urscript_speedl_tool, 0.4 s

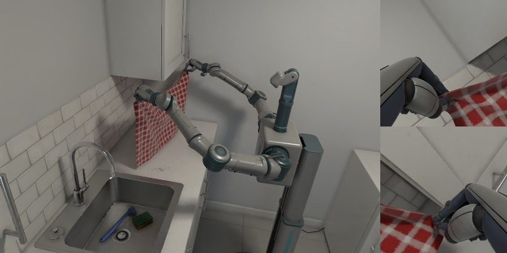R -4 529 1842, -66 62 42, -53 -78 33, 0, tips 17 42 123, 26 49 119, 7 49 124, -8 28 65, -17 31 56. L -231 528 1290, -57 64 51, 53 76 -37, 0, tips 14 -39 123, 18 -50 119, 6 -50 123, -8 -29 64, -17 -31 56. Camera 1881, 2 47 88, 100 -5 0

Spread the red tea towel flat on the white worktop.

speedl(in_tool([-0.028, -0.166, -0.004, 0.32, -0.10, 0.05]), a=5) # right
rq_move(255) # right
set_thumb([0.000, 0.000, 0.000]) # right
set_index([0.000, 0.000, 0.000]) # right
set_middle([0.000, 0.000, 0.000]) # right
set_ring([0.000, 0.000, 0.000]) # right
set_little([0.000, 0.000, 0.000]) # right
speedl(in_tool([0.033, 0.175, 0.002, -0.24, 0.37, 0.22]), a=5) # left
rq_move(254) # left
set_thumb([0.000, 0.000, 0.000]) # left
set_index([0.000, 0.000, 0.000]) # left
set_middle([0.000, 0.000, 0.000]) # left
set_ring([0.000, 0.000, 0.000]) # left
set_little([0.000, 0.000, 0.000]) # left
